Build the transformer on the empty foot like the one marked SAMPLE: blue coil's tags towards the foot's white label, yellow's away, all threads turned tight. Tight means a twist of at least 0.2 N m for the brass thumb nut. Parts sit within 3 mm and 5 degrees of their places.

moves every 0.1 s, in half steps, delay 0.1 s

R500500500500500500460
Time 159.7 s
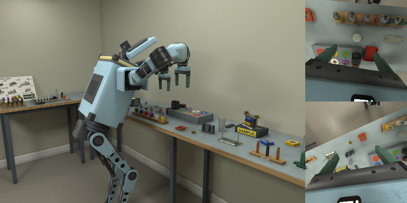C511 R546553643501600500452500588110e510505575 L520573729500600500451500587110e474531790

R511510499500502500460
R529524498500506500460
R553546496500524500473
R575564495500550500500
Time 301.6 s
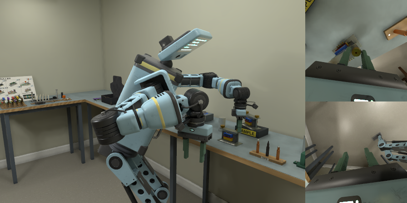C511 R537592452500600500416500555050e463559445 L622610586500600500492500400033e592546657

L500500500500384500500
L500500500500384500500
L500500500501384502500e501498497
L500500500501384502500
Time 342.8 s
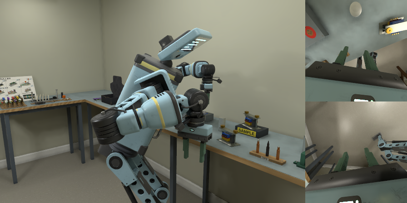C511 R537592452500600500416500555050e463559445 L587581642500600500497500400047e556533713

hold
hold
hold
hold
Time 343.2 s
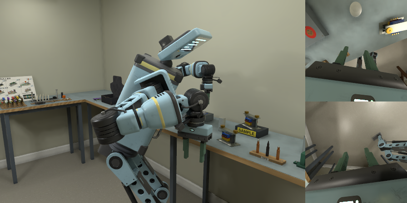C511 R537592452500600500416500555050e463559445 L587581642500600500498500400047e556533713

hold
hold
hold
hold
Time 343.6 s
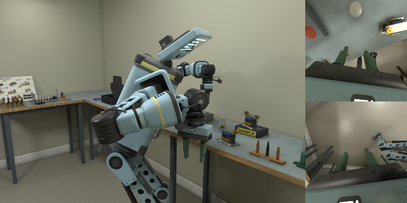C511 R537592452500600500416500555050e463559445 L587581642500600500498500400047e556533713

done
